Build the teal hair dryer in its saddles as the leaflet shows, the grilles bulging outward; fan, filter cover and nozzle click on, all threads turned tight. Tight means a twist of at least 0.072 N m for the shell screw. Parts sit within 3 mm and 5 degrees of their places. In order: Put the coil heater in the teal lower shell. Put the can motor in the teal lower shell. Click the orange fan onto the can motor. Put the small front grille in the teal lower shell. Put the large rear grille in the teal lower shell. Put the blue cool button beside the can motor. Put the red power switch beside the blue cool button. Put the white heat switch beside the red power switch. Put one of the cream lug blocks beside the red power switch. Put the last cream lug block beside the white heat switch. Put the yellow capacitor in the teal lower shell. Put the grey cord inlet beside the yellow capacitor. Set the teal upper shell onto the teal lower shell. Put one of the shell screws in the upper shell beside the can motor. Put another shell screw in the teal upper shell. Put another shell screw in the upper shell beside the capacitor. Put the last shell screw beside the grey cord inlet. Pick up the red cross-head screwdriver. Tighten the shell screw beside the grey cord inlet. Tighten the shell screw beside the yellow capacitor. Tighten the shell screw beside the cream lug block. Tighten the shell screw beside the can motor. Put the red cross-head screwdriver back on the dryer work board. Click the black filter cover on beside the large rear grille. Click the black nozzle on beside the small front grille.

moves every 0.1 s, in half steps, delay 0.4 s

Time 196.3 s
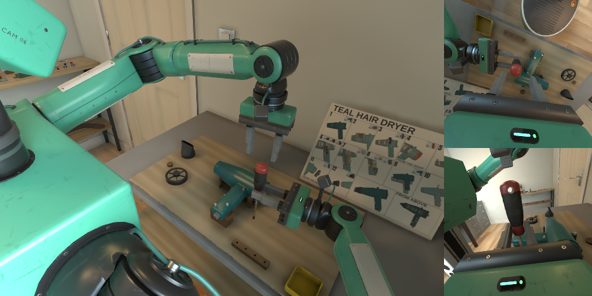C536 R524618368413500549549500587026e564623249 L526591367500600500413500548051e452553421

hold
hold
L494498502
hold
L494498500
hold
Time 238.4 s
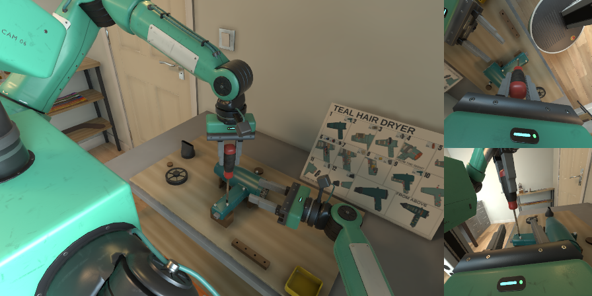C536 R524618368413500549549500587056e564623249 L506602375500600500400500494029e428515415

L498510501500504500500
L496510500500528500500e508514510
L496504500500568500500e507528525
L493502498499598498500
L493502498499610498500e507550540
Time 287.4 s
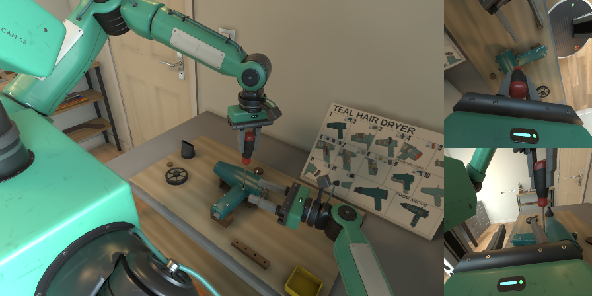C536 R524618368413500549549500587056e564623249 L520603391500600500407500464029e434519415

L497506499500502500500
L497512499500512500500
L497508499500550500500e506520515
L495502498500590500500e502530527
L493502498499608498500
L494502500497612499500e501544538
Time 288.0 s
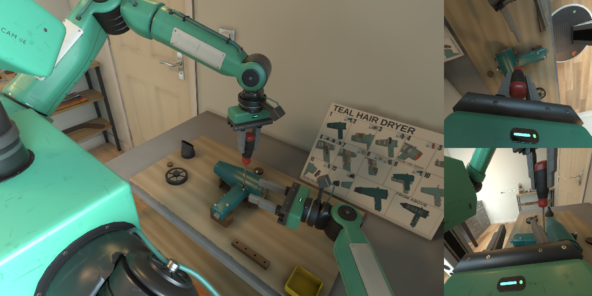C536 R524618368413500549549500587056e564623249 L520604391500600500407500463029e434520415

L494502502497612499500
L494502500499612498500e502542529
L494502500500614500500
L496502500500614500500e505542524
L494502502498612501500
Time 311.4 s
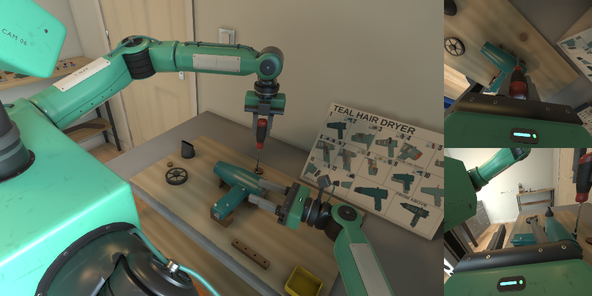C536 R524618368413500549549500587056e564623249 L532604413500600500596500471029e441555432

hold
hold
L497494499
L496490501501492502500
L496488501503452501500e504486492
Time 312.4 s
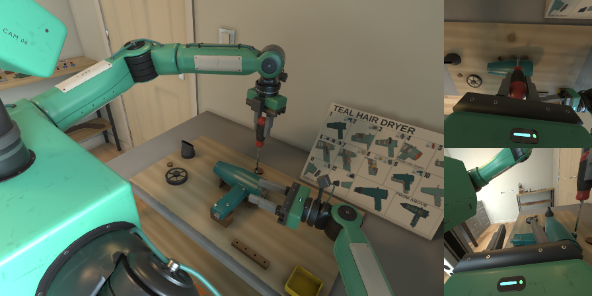C536 R524618368413500549549500587056e564623249 L533603414500600501573501432029e441556432

L495498498501388502500
L495496498500388500500e502484493
L495496498500388500500
L495496498498388501500e501484491
L497498497500388500500
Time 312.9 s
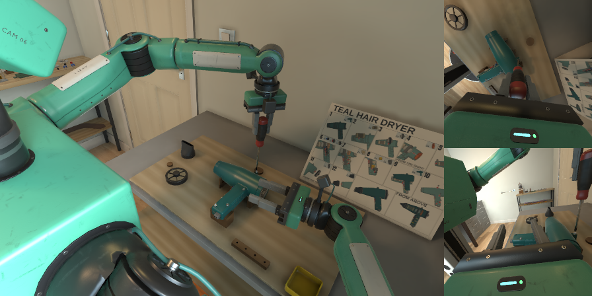C536 R524618368413500549549500587056e564623249 L532603414499600500595501532029e440552431

L497496497500388500500e502480489
L497498497500388500500
L497496497500388500500e504480488
L497498497498388501500
L499496498500388500500e506480483
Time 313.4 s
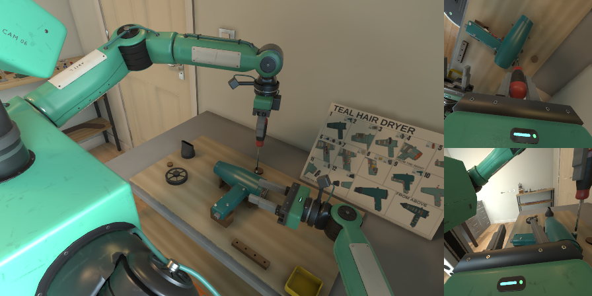C536 R524618368413500549549500587056e564623249 L532603413500600500517500599029e440546429

L500498500500388500500
L501496497500388500500e507478480
L499498498500388500500
L500496500500388500500e509476478
L499498503500390500500
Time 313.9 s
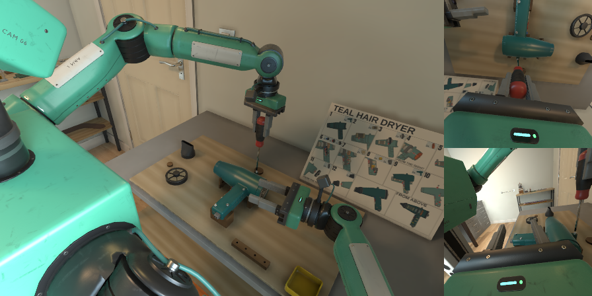C536 R524618368413500549549500587056e564624249 L532602412500600500415500552029e440539425

L499496503500396500500e509480478
L496498501500436500500
L497496499500480500500
hold
L497498499500500500500
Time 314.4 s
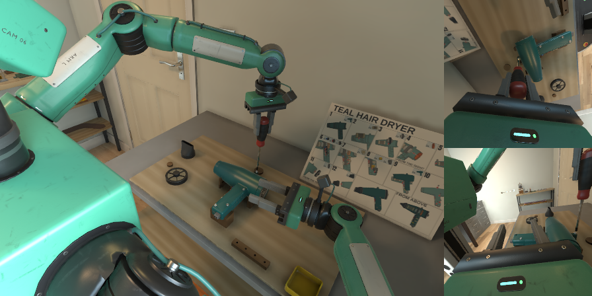C536 R524618368413500549549500587056e564623249 L533603413500600500412500452029e441532419

hold
L496498500
L495500498500496500500
L495502498500494500500
L497506497500500500500
L497508499499516498500
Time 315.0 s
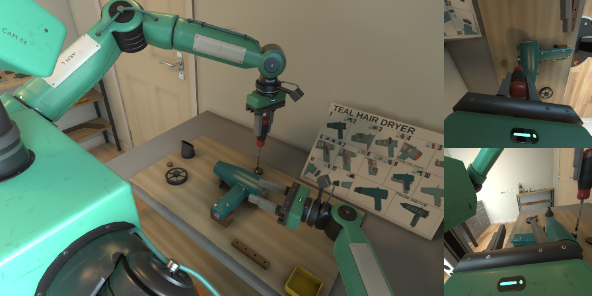C536 R524618368413500549549500587056e564623249 L533602413500600500417500444029e441531419

L495506498499554498500
L493502498500592500500e500526517
L493500498500608500500
L494500500500612500500e501532521
L494500500498612501500
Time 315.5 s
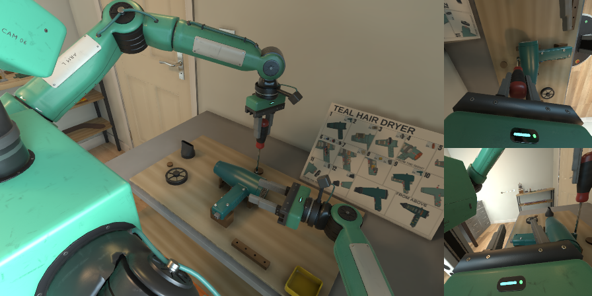C536 R524618368413500549549500587056e564623249 L533604412500600500413500451029e441532419

L492500501498612501500e503532518
L492502501500612500500e501528515
L492502501500612500500e503528514
L494500500500612500500e505530513
L494502502499610503500
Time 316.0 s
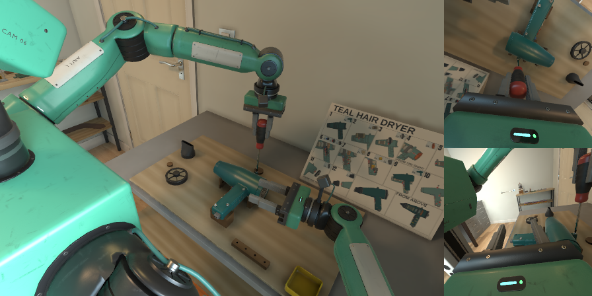C536 R524618368413500549549500587056e564623249 L532604412501600500420501560029e439540426

L494502502499610503500e507530508
L494502502500612500500
L494502502500612500500e508526505
L497502503501612502500
L497502503501612502500e511524502
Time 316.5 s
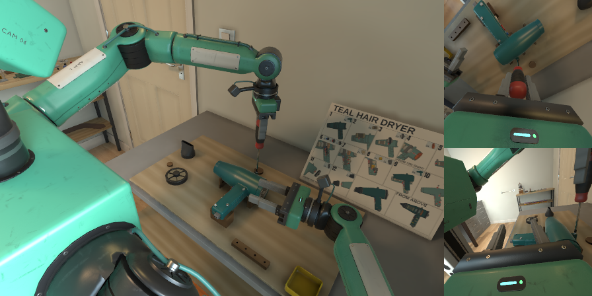C536 R524618368413500549549500587056e564623249 L531604413501600500503500600029e439545429

L496502501501612502500
L498502501501612502500e510520498
L498502501501612502500
L498502501501610502500e510520498
L498502501500610500500
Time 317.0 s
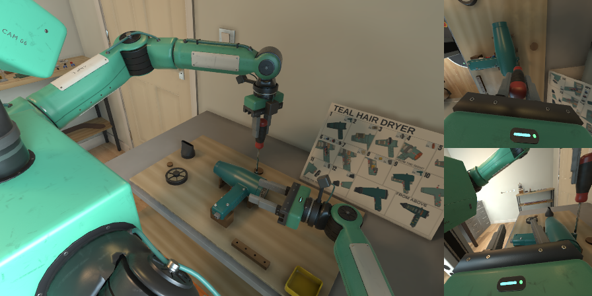C536 R524618368413500549549500587056e564623249 L532604413501600500590499545029e439551432

L497502499500612500500e510518498
L499500498500604500500
L497496499501564502500
L497490499501514502500
L494488500501456502500e502484493
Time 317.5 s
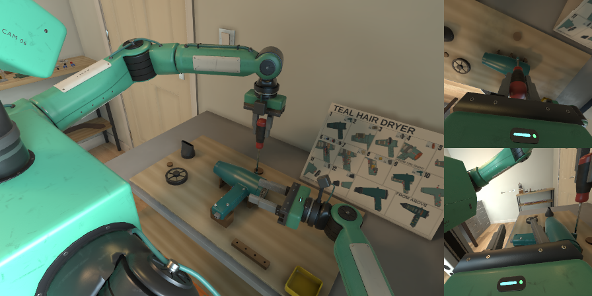C536 R524618368413500549549500587056e564623249 L532604414501600500575499434029e441556433

L494490500501410502500e500482494
L494494500500392500500e499486496
L494498500500388500500
L494496500501388502500
L495496498501388502500e502484493
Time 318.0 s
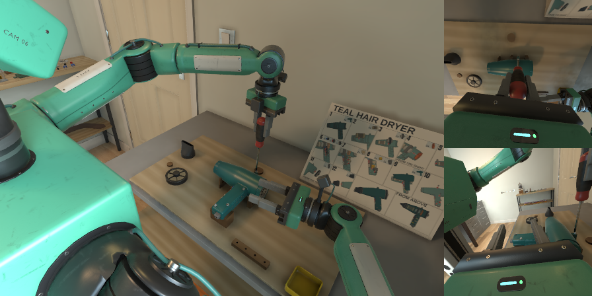C536 R524618368413500549549500587056e564623249 L532603414500600500573500432029e441556432

L494498496500388500500
L494498496500388500500e500484494
L496498500500388500500
L495496498500388500500e503482490
L494496496499388503500
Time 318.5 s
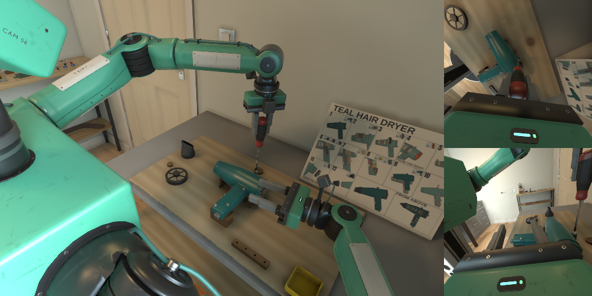C536 R524618368413500549549500587056e564623249 L532603413500600500595500532029e440552431

L496496495498388501500e504480488
L499498496500388500500
L499496496500388500500e505478485
L499498498500388500500
L499496498500390500500e507480485
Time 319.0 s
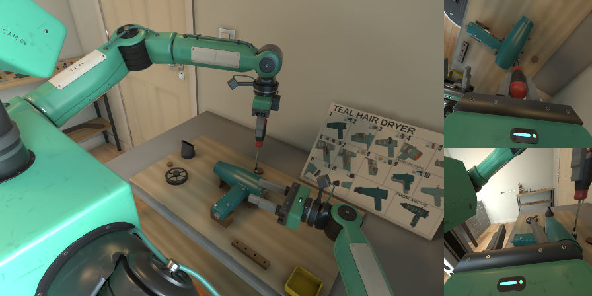C536 R524618368413500549549500587056e564623249 L531603413500600499517501599029e439547430

L499498498500388500500
L499496498500388500500e507478480
L500498500498388501500
L501496502500388500500e509478478
L499498503500388500500
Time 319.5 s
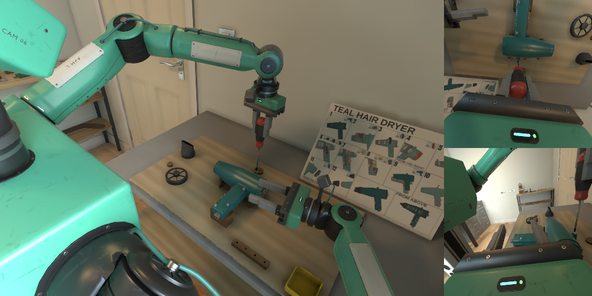C536 R524618368413500549549500587056e564623249 L532603412500600500421500562029e439540426

L500496500500396500500e508478476
L498498501500436500500
hold
L496498500500498500500
hold
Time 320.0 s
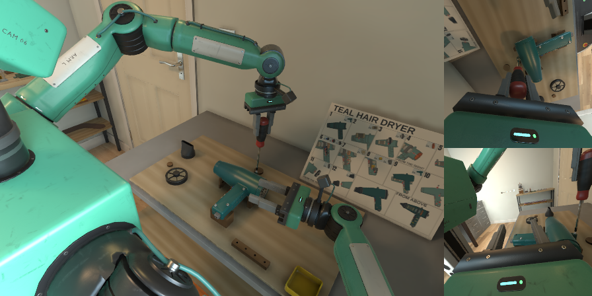C536 R524618368413500549549500587056e564623249 L532603412500600500408500460029e440533421

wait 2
L497504499
L497510499500510500500
L495508498500550500500
L495502498500592500500e501528519
L493500498500608500500
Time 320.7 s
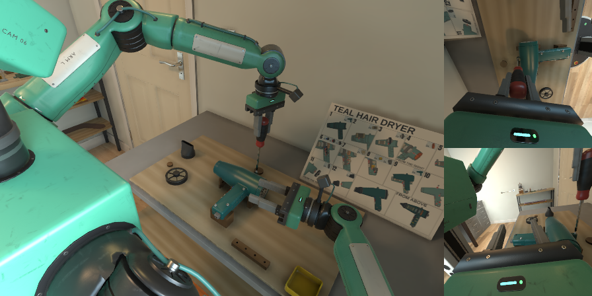C536 R524618368413500549549500587056e564623249 L533603412500600500417500444029e441531419

L494500500500610500500e500532522
L492500501498612501500e501530519
L492500501500612500500e500528517
L494500500500612500500e502532516
L494500502500612500500e503530514
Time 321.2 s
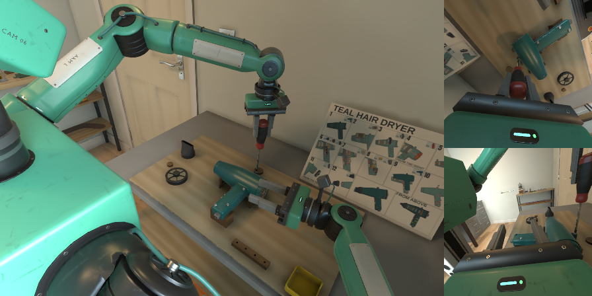C536 R524618368413500549549500587056e564623249 L532604412500600501400500499029e440536422

L494500502500612500500
L494500502500610500500e504528511
L494500502500610500500
L496500501500612500500e505526509
L496500501500612500500
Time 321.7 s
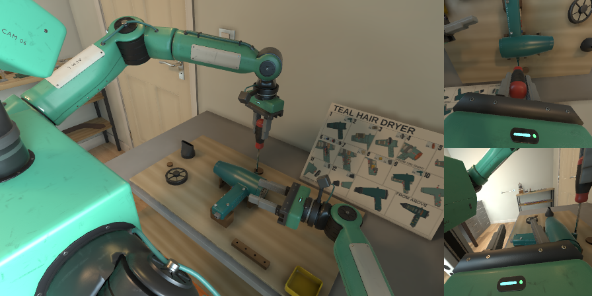C536 R524618368413500549549500587056e564623249 L531604412501600500452500588029e439542428

L497500503500612500500e508522504
L499500503500612500500
L498500501500612500500
L500500500500612500500e509522501
L500500500500612500500
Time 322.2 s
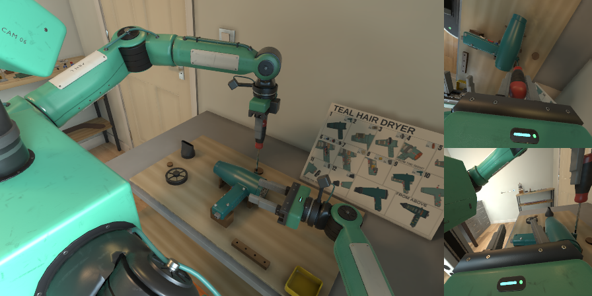C536 R524618368413500549549500587056e564623249 L531604413501600500554499584029e439549431

L499500498500610500500e510518498
L499500498500610500500
L499500498500612500500e510520498
L499500498500604500500
L497496497499564498500
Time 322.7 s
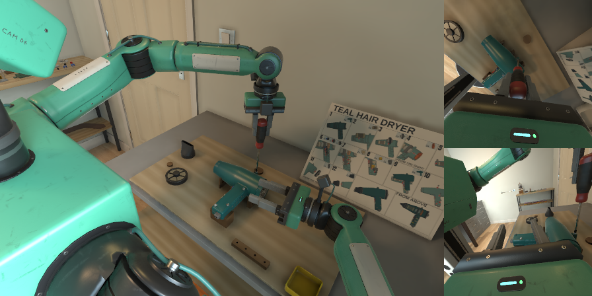C536 R524618368413500549549500587056e564623249 L532604414500600500600500492029e440554432

L496490500500514500500e505498496
L496488500500456500500e500484494
L496490500500410500500e500482494
L494492500500392500500e500486496
L494496500499388503500e500490496
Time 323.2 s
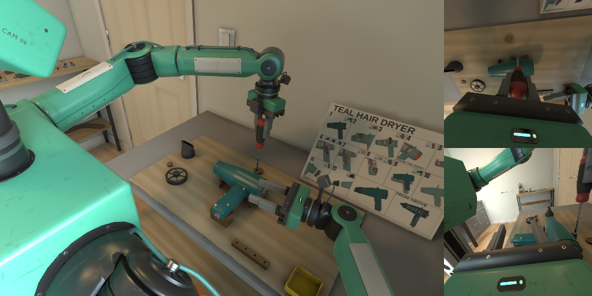C536 R524618368413500549549500587056e564623249 L533604414500600500555500416029e441558433

L494498500498388501500
L493496498500388500500e499486496
L493496498501388502500
L495496498501388502500e503482490
L497498497500388500500
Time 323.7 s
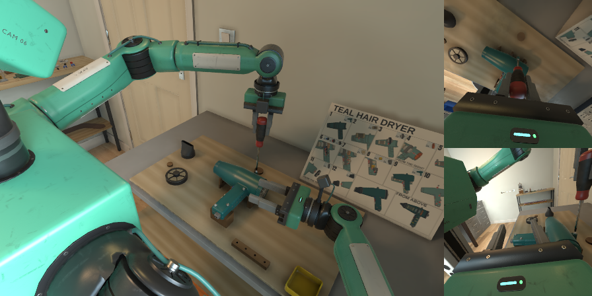C536 R524618368413500549549500587056e564623249 L532603414500600500598500479029e440554432

L496498495500388500500e500478489
L495498498498388501500
L497496497498390501500e502482489
L497498497500390500500
L499496496501388502500e505480485
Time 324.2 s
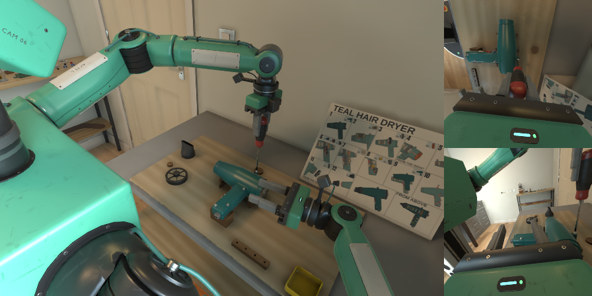C536 R524618368413500549549500587056e564623249 L531603413500600500565500576029e439549431

L499496496498388501500
L499496498500388500500e506480483
L497498499500388500500
L499496498500388500500e507478480
L500498500500388500500
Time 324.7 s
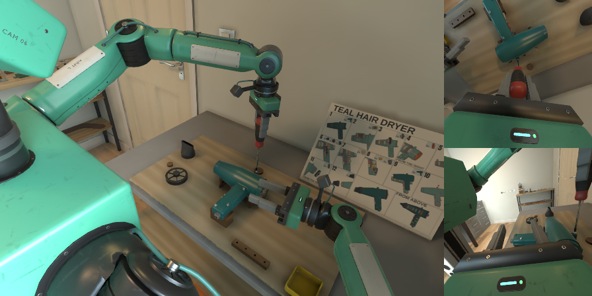C536 R524618368413500549549500587056e564623249 L531603412500600500464500593029e439542428

L500496500500388500500e511478477
L500498500498388501500
L501496502500396500500e511482477
L499498503500436500500
L497496499500478500500
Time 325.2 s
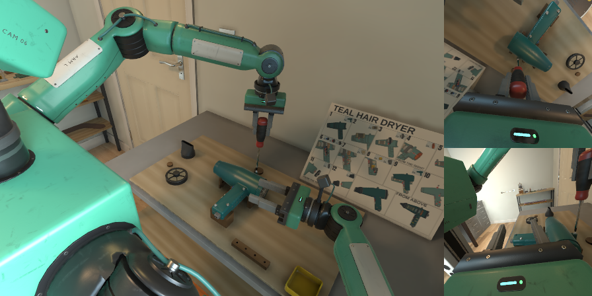C536 R524618368413500549549500587056e564623249 L532603412500600500401500512029e440536423

hold
L496498500
hold
hold
L496506500
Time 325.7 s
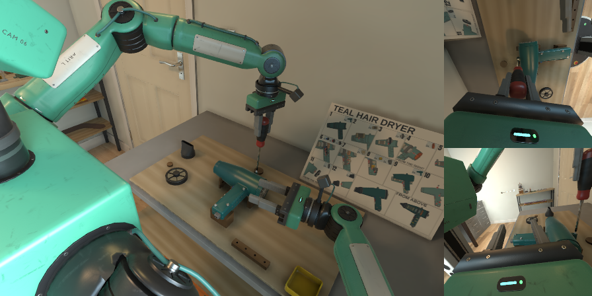C536 R524618368413500549549500587056e564623249 L533603412500600500417500444029e441531419

L496512500501512497500
L496508500501552497500
L493502498500590500500e501526519
L494500500500606500500
L494500500500612500500e501532521
L494500500498612501500
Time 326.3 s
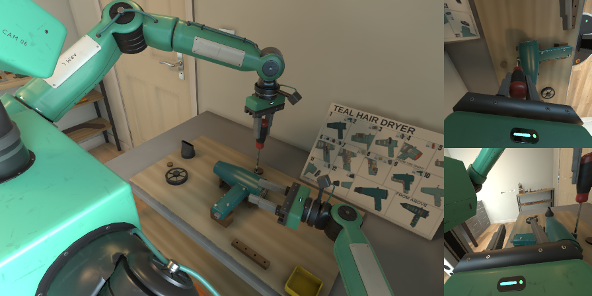C536 R524618368413500549549500587056e564623249 L532605412501600500412501452029e441532419

L492502501500612500500e500530517
L492502501500612500500e501526515
L492500501500612500500e503528514
L494502502498610501500e505532513
L494502502499610503500
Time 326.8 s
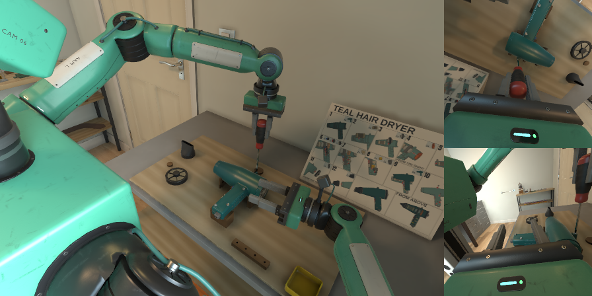C536 R524618368413500549549500587056e564623249 L532604412501600500414500551029e440539425

L494502502501612502500e507528508
L494502502500612500500
L494502502500612500500e508524505
L497502503501612502500
L499502503501610502500
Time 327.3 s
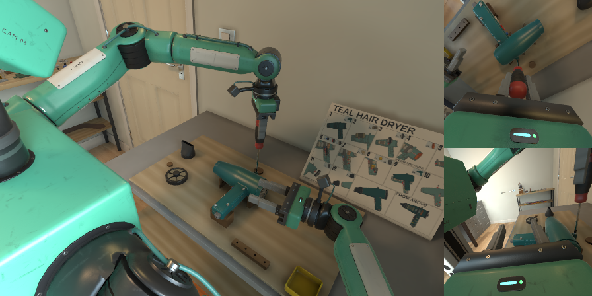C536 R524618368413500549549500587056e564623249 L531604413501600500514500599029e439546430

L498502501501610502500e511522500
L498502501500612500500
L498502501500612500500e511520500
L498502501500612500500
L499502498501612502500e511516496
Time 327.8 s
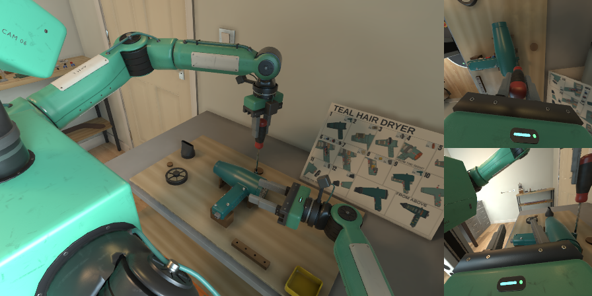C536 R524618368413500549549500587056e564623249 L532604414501600500589499545029e439552432

L499502498501612502500
L499502498500604500500
L497496499500564500500
L496490500500514500500e502492495
L494488500500454500500e502486495
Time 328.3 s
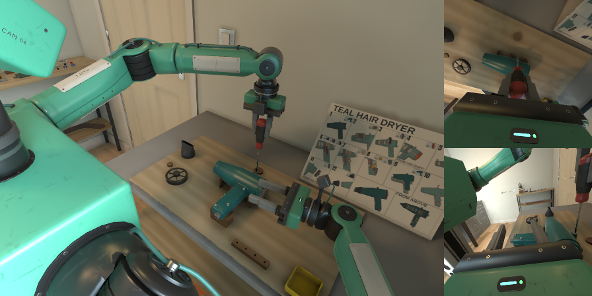C536 R524618368413500549549500587056e564623249 L532604414501600500582500442029e440556432

L494490500501408502500e502484493
L494494500501392502500e502484493
L494496500501390502500
L496498500500388500500e500490496
L493498498500388500500
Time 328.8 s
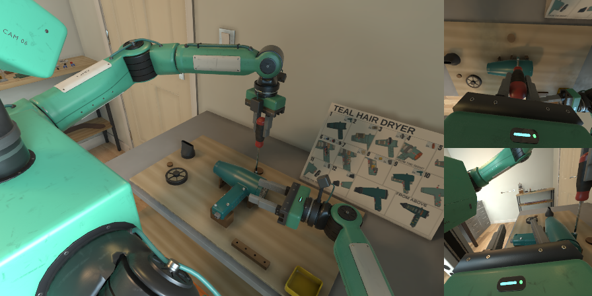C536 R524618368413500549549500587056e564623249 L532603414500600500573500432029e441556432

L493496498500388500500e500486496
L495496498500388500500
L495498498498388501500e501480491
L494498496498388501500
L496496495501388502500
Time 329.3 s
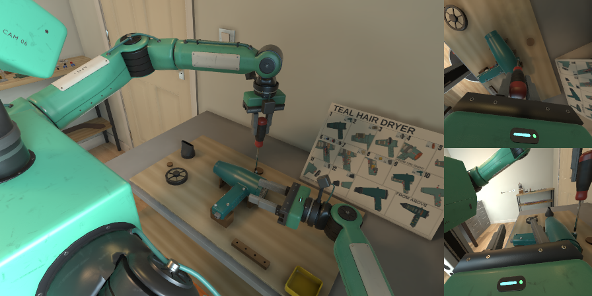C536 R524618368413500549549500587056e564623249 L531603414500600500595500532029e440552432

L496498495501388502500e504482488
L499498496500388500500
L499496498500388500500e503478486
L497498499498388501500
L499496498500388500500e504478483
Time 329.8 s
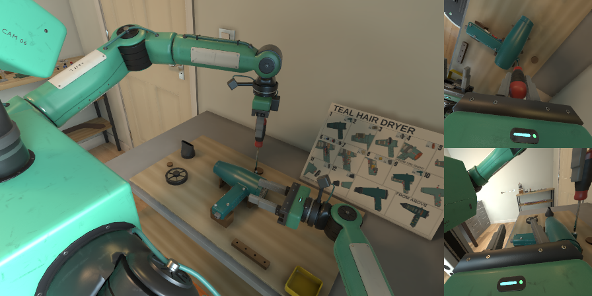C536 R524618368413500549549500587056e564623249 L531603413500600500517500599029e439547430

L499498498500390500500
L501496497500388500500e507478480
L499498498500388500500
L500496500500388500500e509478478
L501498502500388500500
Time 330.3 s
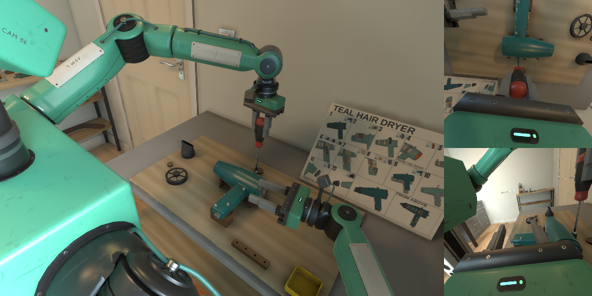C536 R524618368413500549549500587056e564623249 L531603412500600500421500561029e439540426

L501496502500396500500e511480477
L498496501500436500500
hold
L496498500500498500500
hold
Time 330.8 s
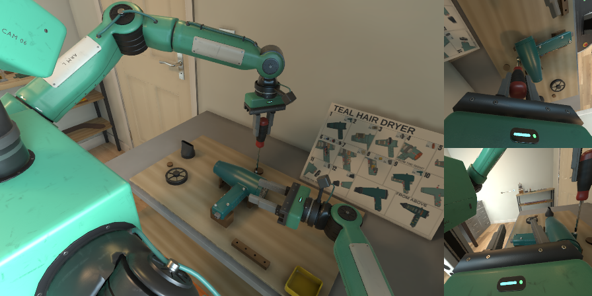C536 R524618368413500549549500587056e564623249 L532603412500600500408500460029e440533421

hold
hold
L496506500
L496512500500510500500
L496508500500546500500
L495502498500580500500e501524515
